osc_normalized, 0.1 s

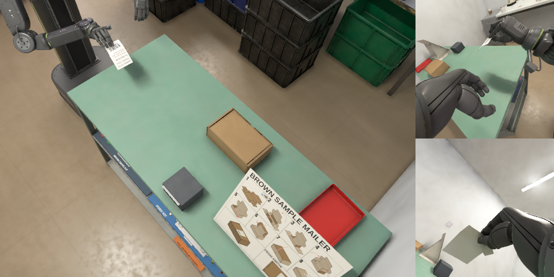R 592 -51 1016, 96 -8 -26, 26 -2 97, 0, tips 12 35 104, 15 42 105, 3 44 105, -10 38 101, -23 40 92. L 502 148 998, -20 -16 -97, -82 57 8, 26, tips 13 -20 104, 18 -59 105, 3 -59 105, -11 -59 102, -23 -61 92. Base. Camera 1592 -501 2084, -32 36 -88, 69 72 4

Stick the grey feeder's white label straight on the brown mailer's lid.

[0.000, 0.000, 0.000, 0.000, 0.000, 0.000, 1.00, 0.000, 0.000, 0.000, 0.000, 0.000, 0.000, 0.000, 0.000, 0.000, 0.000, 0.000, 0.000, 0.000, 0.000, 0.000, 0.000, 0.000, 0.000, 0.000, 0.000, 0.000, 0.35, 0.000, 0.000, 0.000, 0.000, 0.000, 0.000, 0.000, 0.000, 0.000, 0.000, 0.000, 0.000, 0.000, 0.000, 0.000, -0.001, 0.047, -0.021]
